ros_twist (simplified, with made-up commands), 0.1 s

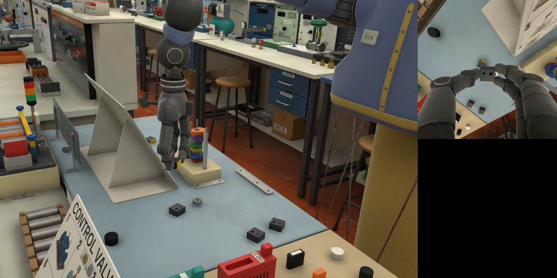R 817 -49 145, 1 0 -100, -69 -72 0, 26, tips 0 -25 176, 15 24 178, -15 24 177. Base. Camera 1208 800 567, -47 -80 -37, -87 49 3

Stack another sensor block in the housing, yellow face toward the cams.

twist: {linear: {x: -0.142, y: -0.205, z: 0.086}, angular: {x: 0.04, y: 0.02, z: -0.79}}
gripper: {position: 0.011}
thumb: {thumb_x: 0.000, thumb_y: 0.000, thumb_z: 0.000}
index: {index_x: 0.000, index_y: 0.000, index_z: 0.000}
middle: {middle_x: 0.000, middle_y: 0.000, middle_z: 0.000}
cmd_vel: {linear: {x: 0.000, y: 0.000}, angular: {z: 0.00}}
